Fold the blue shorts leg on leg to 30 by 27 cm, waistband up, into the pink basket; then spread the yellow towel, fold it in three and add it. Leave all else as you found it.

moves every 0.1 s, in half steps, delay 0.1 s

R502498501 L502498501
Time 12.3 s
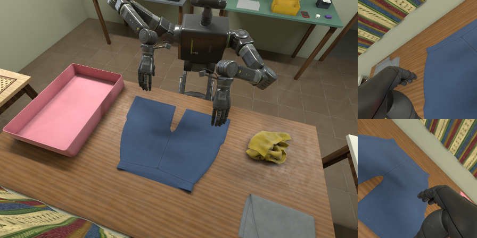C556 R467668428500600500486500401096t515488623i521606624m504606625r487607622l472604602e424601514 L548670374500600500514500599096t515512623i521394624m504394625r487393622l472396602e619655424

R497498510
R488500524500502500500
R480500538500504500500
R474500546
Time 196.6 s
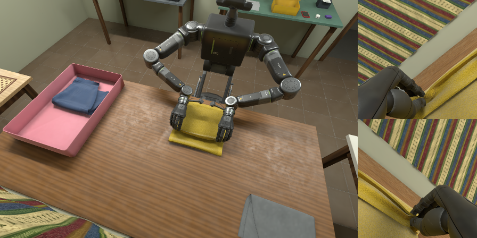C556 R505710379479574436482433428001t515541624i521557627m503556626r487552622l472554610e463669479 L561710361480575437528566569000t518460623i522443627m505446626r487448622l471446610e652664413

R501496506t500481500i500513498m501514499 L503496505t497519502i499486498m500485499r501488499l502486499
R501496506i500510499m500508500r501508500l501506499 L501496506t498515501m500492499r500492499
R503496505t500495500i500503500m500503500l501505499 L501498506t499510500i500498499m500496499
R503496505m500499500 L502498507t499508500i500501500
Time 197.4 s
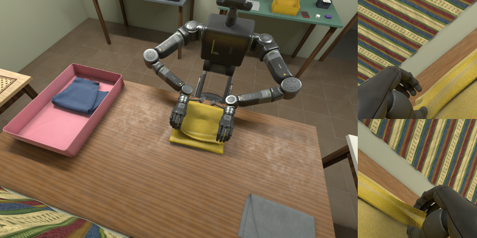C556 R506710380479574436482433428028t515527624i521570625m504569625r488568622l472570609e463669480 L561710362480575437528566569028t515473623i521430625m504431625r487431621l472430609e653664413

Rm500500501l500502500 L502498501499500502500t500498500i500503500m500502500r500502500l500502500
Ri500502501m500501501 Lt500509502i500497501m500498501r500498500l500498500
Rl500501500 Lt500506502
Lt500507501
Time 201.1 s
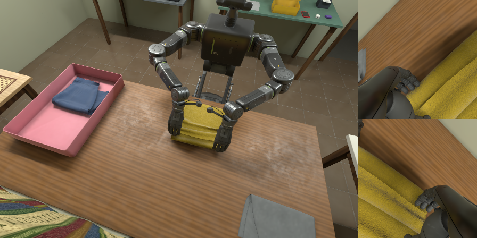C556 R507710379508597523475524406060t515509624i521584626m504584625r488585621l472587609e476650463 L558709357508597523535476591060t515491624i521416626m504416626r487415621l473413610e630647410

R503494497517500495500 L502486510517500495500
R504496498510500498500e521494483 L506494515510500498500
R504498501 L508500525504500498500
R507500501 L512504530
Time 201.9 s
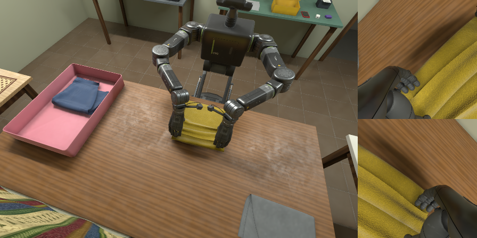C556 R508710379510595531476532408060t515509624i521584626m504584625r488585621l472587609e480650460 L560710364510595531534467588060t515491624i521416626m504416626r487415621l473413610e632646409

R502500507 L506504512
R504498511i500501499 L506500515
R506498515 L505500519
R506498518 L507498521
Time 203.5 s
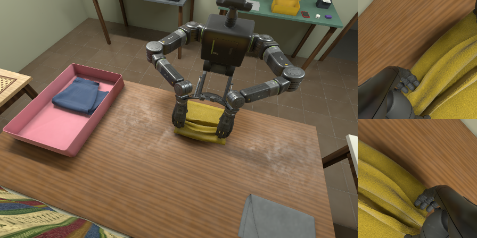C556 R513708393510595531476532409060t515509624i521584626m504584626r488585621l472587609e471648467 L565708379510595531534467588060t515491624i521416625m504416625r487415621l473413610e644643410

R510490526 L508490525
R507494529 L510494526
R510494529 L508494525
R510494529 L509492527
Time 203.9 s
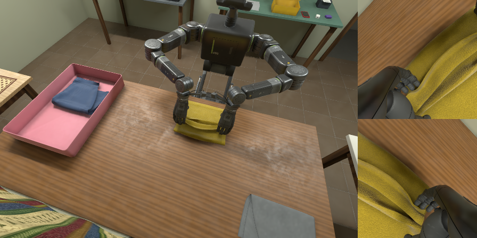C556 R514707398510595531476532408060t515509624i521584626m504584626r488585621l472587609e468646470 L567707383510595531534467588060t515491624i521416626m504416626r487415621l473413610e647642411

R511494532 L509494527
R509494533m500500499 L509494527
R511494532 L509496527
R511496532 L510496529
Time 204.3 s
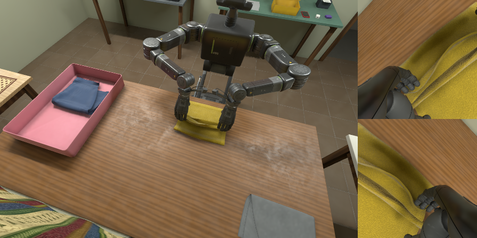C556 R516706404510595531476532409060t515509624i521584626m504584625r488585621l472587609e466646472 L568706388510595531534467588060t515491624i521416626m504416626r487415621l473413610e649641411

R508498525 L508498522
L504498514
hold
hold
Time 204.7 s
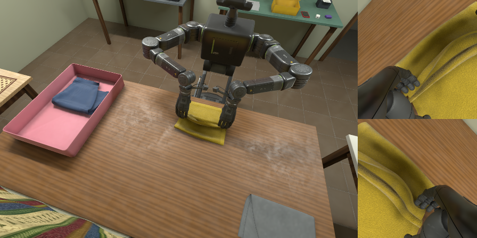C556 R517706407510595531476532408060t515509624i521584626m504584625r488585621l472587609e465646474 L569706391510595531534467588060t515491624i521416626m504416626r487415621l473413610e651641412

L500498500
R502498504
R504496511 L502492504
R505494519 L502488510
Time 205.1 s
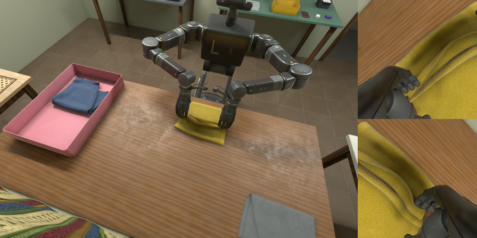C556 R518706407510595531476533409060t515509624i521584626m504584625r488585621l472587609e465646474 L569706391510594531534467588060t515491624i521416626m504416626r487415621l473413610e651641412

R508490525e494490508 L503484512
R510490529 L504484514e506486502
R510488529 L506484515496500502500
R508488525499500502500 L506484515493500502500
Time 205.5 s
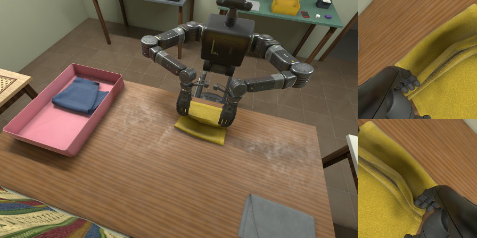C556 R519705412510595531476532409060t515509624i521584626m504584625r488585621l472587609e463645476 L570703393510595530534468588060t515491624i521416626m504416626r487415621l473413610e652639412

R505486517496500502500 L505484517492500504500
R503486512490500502500 L507484516490500502500
R502484510488500503500 L507486516489500504500
R502484510486500504500 L507488513489500504500
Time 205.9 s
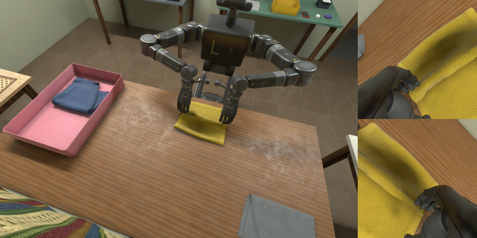C556 R520702414509596526475527407060t515509624i521584626m504584625r488585621l472587609e462643478 L571701396508597524535475590060t515491624i521416626m504416626r487415621l473413610e655637413

R501484508489500504500 L507490513490500502500
R499486507489500504500 L507492511492500504500
R499488504490500502500 L505494509493500502500
R499490504492500504500 L504496508493500502500
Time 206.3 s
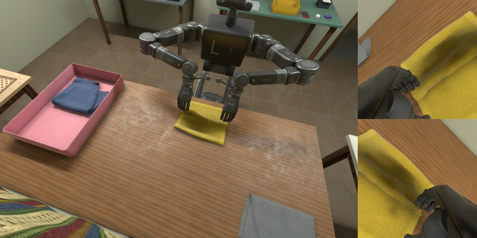C556 R520700415506598518475519405060t515509624i521584626m504584625r488585621l472587609e460643480 L572699398506598518535481592060t515491624i521416626m504416626r487415621l473413610e657637414

hold
hold
hold
hold
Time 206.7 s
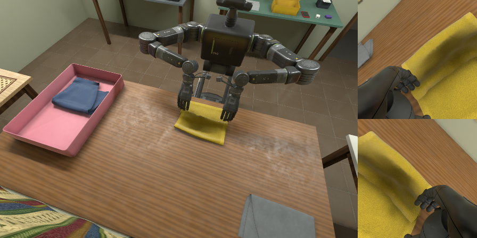C556 R519699415505598517475517405060t515509624i521584626m504584625r488585621l472587609e460642480 L572699398505598516535483592060t515491624i521416626m504416626r487415621l473413610e657637414

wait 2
B493500500
B479499501
B463499502
B452499503
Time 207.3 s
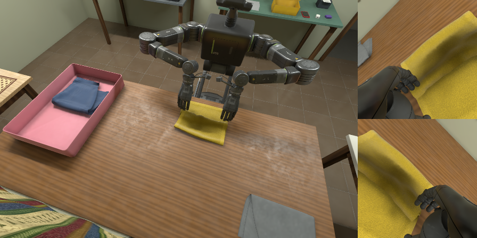C556 R521700419505598517475518405060t515509624i521584626m504584625r488585621l472587609e463642487 L573700402506598517535482592060t515491624i521416626m504416626r487415621l473413610e660637422

B447499503
L502498501 B451498503
B461499502
B478499501
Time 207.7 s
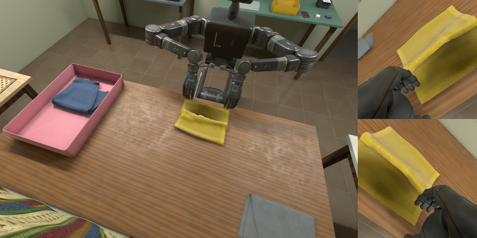C556 R528698441505599516476517404060t515509624i521584626m504584625r488585621l472587609e469642506 L581698425505599516534483593060t515491624i521416626m504416626r487415621l473413610e667637442

hold
hold
hold
hold
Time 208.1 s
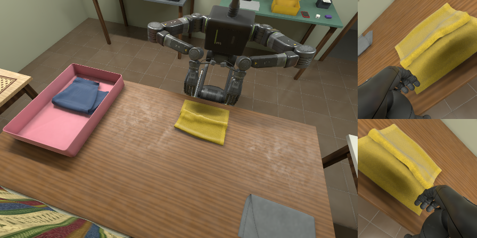C556 R529700443505598517476518405060t515509624i521584626m504584625r488585621l472587609e469643507 L582700426505598517534482592060t515491624i521416626m504416626r487415621l473413610e667637443

hold
hold
hold
hold
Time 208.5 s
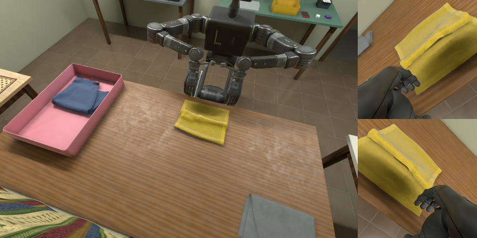C556 R529699444505599516476517405060t515509624i521584626m504584625r488585621l472587609e469642507 L582699427505599516534483592060t515491624i521416626m504416626r487415621l473413610e667637444

hold
hold
hold
R493508487497500500500 L494508485497500500500
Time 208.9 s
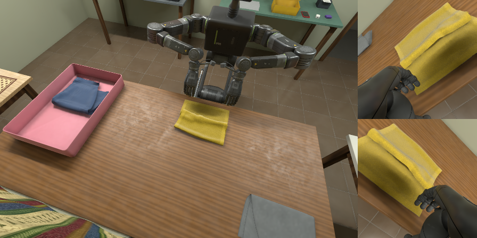C556 R529699443505598517476517405060t515509624i521584626m504584625r488585621l472587609e469642507 L582699427505598517534483592060t515491624i521416626m504416626r487415621l473413610e667637444

R485518470496500502500 L488518467496500502500
R481526459496502502500 L485526458496502502500
R484524462496502502500 L486524460496502502500
R487520469494500501500 L489522466494502501500
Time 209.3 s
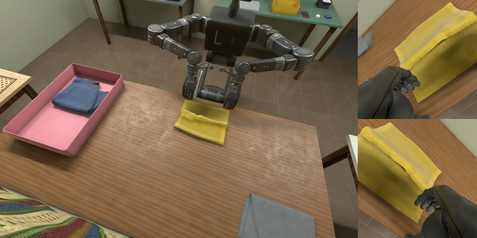C556 R526704436504599514475515404060t515509624i521584626m504584625r488585621l472587609e470645506 L579704419505599514535485592060t515491624i521416626m504416626r487415621l473413610e665640442

R490518477494500501500 L490520474493500502500
R491518485493502502500 L494518482493500502500
R495520491493502502500 L496518489
R498520496 L498520496497502500500
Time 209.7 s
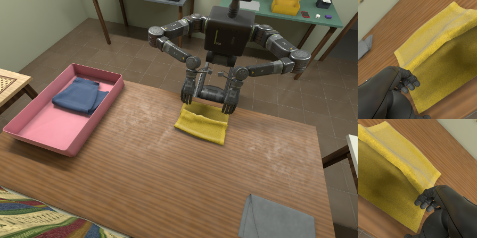C556 R524708432503599511474511404060t515509624i521584626m504584625r488585621l472587609e471648505 L578708415504599511535489593060t515491624i521416626m504416626r487415621l473413610e663643442

R500520500 L498520499
R502520501 L499520502499500502500e498506499
R500518500 L502518501
R500514500 L502514501
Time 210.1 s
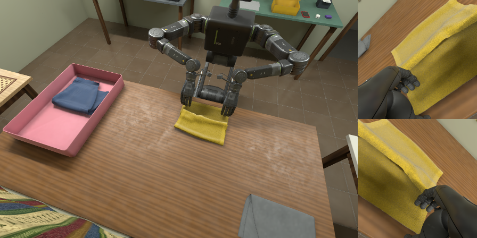C556 R524712432503599510474510404060t515509624i521584626m504584625r488585621l472587609e471650505 L578712415503599510536490593060t515491624i521416626m504416626r487415621l473413610e662644441

R500508503 L502510501
hold
R502500504i499500499 L502500504
Rm500500501
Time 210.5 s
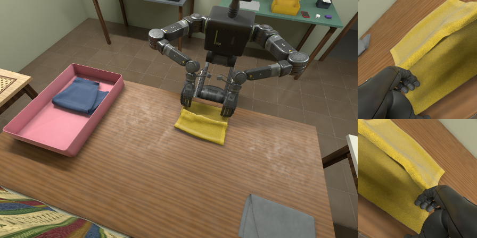C556 R524713432503599510474510404060t515509624i521584626m504584625r488585621l472587609e471651505 L578713415503599510536490593060t515491624i521416626m504416625r487415621l473413610e663645441

R502500504 L502500504
R502498507 L502500507
R502498507e499494502 L504500508
R502500510e499494502 L502500510
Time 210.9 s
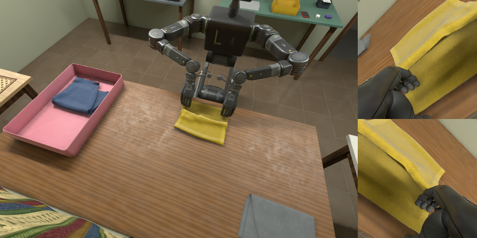C556 R524713433503599510474510404061t515509624i521584625m504585625r488585621l472587609e471651505 L578713415503599510536490593060t515491624i521416626m504415625r487415621l473413610e663645441

R502500510 L504500511i500500499
R504500511 L504500511
R504500511i501500500 L504498511
R504500514 L504498514
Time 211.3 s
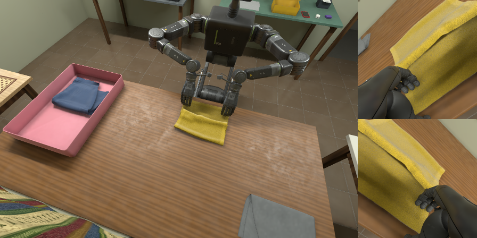C556 R525713434503600509474510404061t515509624i521584625m504585626r488585621l472587609e470650505 L578713417503599510536490593061t515491624i521415625m504415625r487415621l473413610e664645442

R504500514i501500501 L504498514
R505498517 L506500515m501500499
R506500518 L506500515
R506500518 L506500518i500501501
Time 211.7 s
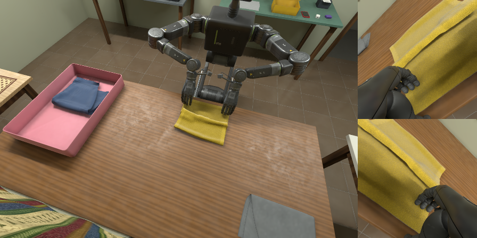C556 R525713437503600509474510404061t515509624i522585626m504585626r488585621l472587609e469650506 L579714419503599510536490593061t515491624i521415625m504415625r487415621l473413610e665645442

R506500518i499499500m499499500 L506498518m500501500
R506500518 L506498518m500501501
R508500519 L506498518
R507500521i500498499 L505498519
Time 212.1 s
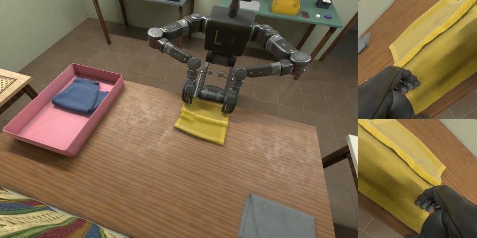C556 R527713440503600509474510404061t515509624i521585626m503585625r488585621l472587609e469650507 L580713423503599510536490593060t515491624i521416626m505416625r487415621l473413610e666645442

R505500522 L507500521m499501500
R507498523m501499499 L507500523
R508498522 L508500522
R510498523 L507498523
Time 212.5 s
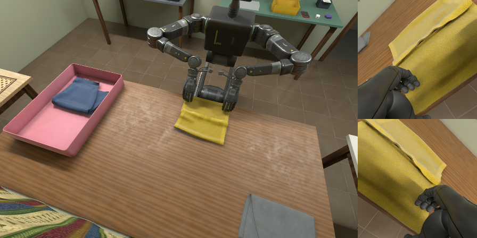C556 R528713444503599510474510404060t515509624i521583625m504584625r488585621l472587609e468651508 L581713426503599510536490593060t515491624i521416626m504416625r487415621l473413610e667645443

R507498523 L508498522e502494501
R508498525i500500501m500500501 L508500525m500500501
R507498523e496494505 L508498522
R506498518i500500501m500501501 L506500518
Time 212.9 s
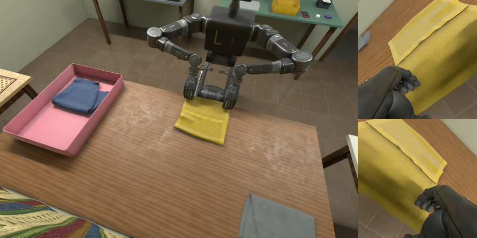C556 R529713449503599510474510404060t515509624i521584626m504584625r488585621l472587609e467651509 L583713431503599510536490593060t515491624i521416626m504415626r487415621l473413610e668645443

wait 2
Lm500500499
Ri500500499
Rt500501500i500501499m500499500r500499500l500499500 Lt500498500m500502499r500501500
R502494504497500500500t500505500i500496500m500495500r500495500l500493500 L502494504497500500500t500495500i500506500m500507500r500505500l500505500
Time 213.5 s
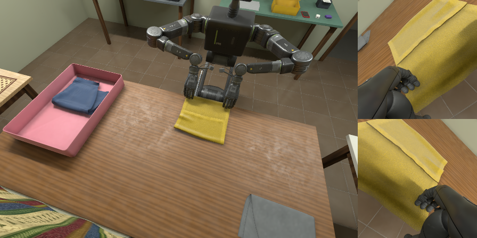C556 R530713449503599510474510404061t515509624i521584625m504584626r488585621l472587609e467650510 L583713431503599510536490593060t515491624i521416626m504415625r487415621l473413610e668645443

R503488505494500501500i500495500l500490500 L502486507493500502500t500495500i500510499m500510500l500510500
R504484508490500502500t500505500i500495500m500495500r500495500l500496500 L502482510492500504500t500495500i500505499m500505500r500505500
R504484508490500502500t500504500i500495500m500495500r500495500l500496500 L502484510490500502500t499496500i500505500m500504500r500505500l500502499
R504488508490500502500t500504500i500495500m500495500r500495500 L502488510490500502500t499496500r500505500l500501500
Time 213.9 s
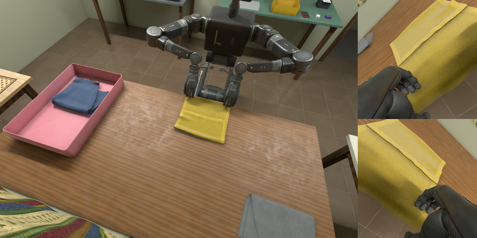C556 R530711450502600505474506404051t515514624i521580625m504579626r488579621l472579609e467650510 L583711432502600506536494593047t516485624i521423625m504423625r487421621l473423610e669644443

R502492507490500502500t500504500i500495500 L501492508489500504500t500496500
R504498508485500506500t500502500i500499500m500499500 L502498507485500506500t500494500i500503500m500502500l500501500
R502502510477500510500t501513498i500493499m500496499 L504504508477500507500t500501500i500501500m500500501l500499500
R504508508471500510500t500502500i500499500m500499500 L504508508473500509500t500500501i500499500l500500499
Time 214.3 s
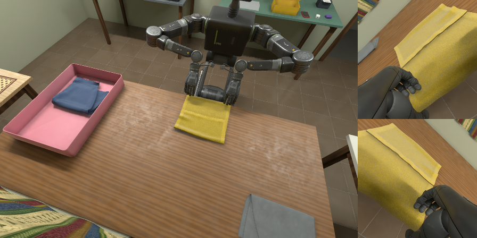C556 R530711451499600497474497404042t515518624i521575625m504575626r488575621l472577609e466651511 L584711433499600497536503593039t515480624i521427625m504426625r487425622l473423609e669646443

R502512507468500511500 L502510510468500511500t500501500i500499500e494524498
R502516507470500509500t499495501 L504516508468500511500l500501500e493528497
R504518508468500511500e505532497 L502518507468500511500
R504518508468500511500i500501500e507532495 L502518507471500510500m500501499
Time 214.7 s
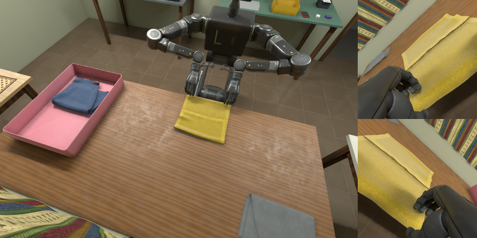C556 R530713452492597477475476406039t515520624i521574625m504574625r488575621l472577609e467658511 L584713434493597476535525590041t515481624i521426625m504425626r487425622l473423609e668651443

R504514508468500511500 L501514506468500511500
R502514507473500509500 L502514507471500510500
R502510504475500508500 L501512506475500508500
R503510503478500508500 L501510506478500508500
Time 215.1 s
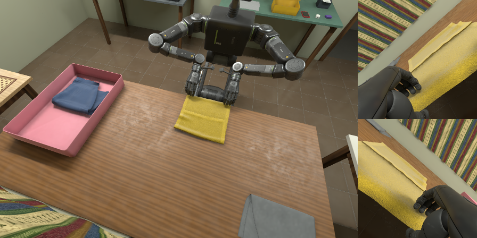C556 R530716452486590458477456413040t515519625i521574625m504574625r488575621l472577609e468664511 L584716434486590458533544584040t515481624i521426625m504426625r487425622l473423609e666659443

R502510501479500507500 L500508503479500507500
R500510503479500507500 L502508501479500507500
R500506503479500507500 L502506501479500507500
R500502500485500506500 L498504499483500505500e499530504
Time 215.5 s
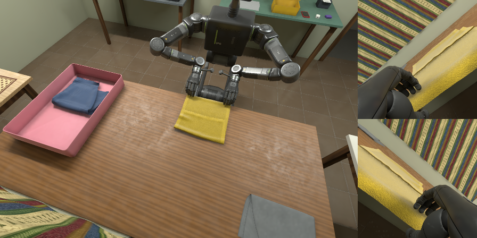C556 R530718452482582446479443420040t515519625i521574625m504574625r488575621l472577609e470670510 L584718434482582446530557576040t515481624i521426625m504426625r487425622l473423609e664664443

R499500494492500504500e503502493 L498502496
R496498489 L497498488
R494498485 L497498485
R493498484 L495498483
